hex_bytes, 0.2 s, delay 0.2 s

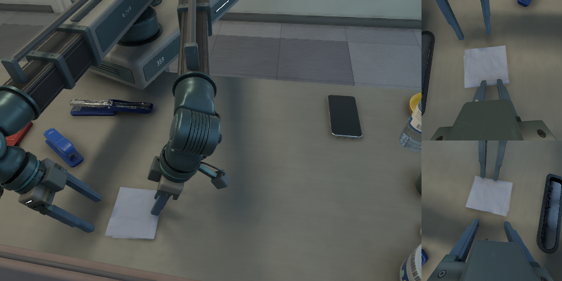R -274 562 321, 45 89 1, 2 0 -100, 58. L -140 567 341, -40 91 4, 9 0 100, 24. Camera 592, -4 74 67, 100 5 0

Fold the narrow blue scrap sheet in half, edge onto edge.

80080080080080080046680D7C281480C7FD8052E4
